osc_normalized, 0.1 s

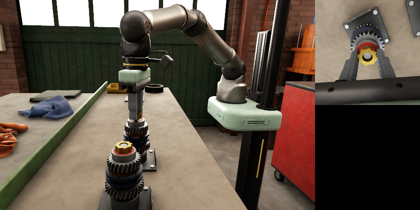R 527 478 151, 0 0 -100, 36 93 0, 30. Base. Camera 519 1034 328, -9 -96 -27, -100 9 2

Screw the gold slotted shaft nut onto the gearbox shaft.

[0.000, 0.000, 0.000, 0.000, 0.002, -0.331, 1.00, 0.000, 0.000, 0.000]
